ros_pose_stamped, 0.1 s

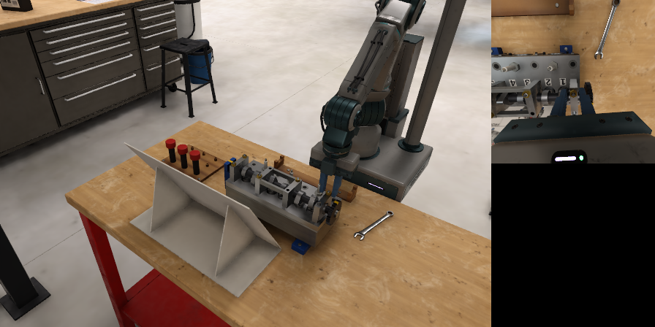R 478 100 170, 0 0 -100, -9 100 0, 23. Base. Camera 1190 402 783, -63 -52 -58, -64 77 0
pose: {position: {x: 0.4776, y: 0.0996, z: 0.1701}, orientation: {x: -0.045, y: 0.999, z: 0.000, w: 0.002}}
gripper: {position: 0.0231}
base: {forward: 0.0000, left: 0.0000, turn_left: 0.000}

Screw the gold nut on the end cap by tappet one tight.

pose: {position: {x: 0.4772, y: 0.0994, z: 0.1699}, orientation: {x: -0.298, y: 0.955, z: -0.004, w: 0.002}}
